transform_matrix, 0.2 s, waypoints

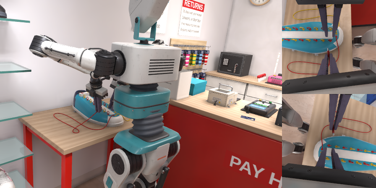R 355 -44 867, 12 28 -95, 98 10 16, 20. L 345 61 875, 21 -27 -94, -96 -26 -14, 7. Base. Camera -769 788 1357, 70 -67 -26, -67 -74 10
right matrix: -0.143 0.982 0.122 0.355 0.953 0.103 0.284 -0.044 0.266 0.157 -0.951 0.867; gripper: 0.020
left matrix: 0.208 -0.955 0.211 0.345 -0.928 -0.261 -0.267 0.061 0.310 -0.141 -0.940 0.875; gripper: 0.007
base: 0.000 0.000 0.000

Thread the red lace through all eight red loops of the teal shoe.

right matrix: -0.142 0.983 0.120 0.357 0.953 0.103 0.284 -0.040 0.267 0.155 -0.951 0.851
left matrix: 0.088 -0.977 0.193 0.348 -0.947 -0.142 -0.289 0.042 0.310 -0.158 -0.938 0.853; gripper: 0.000
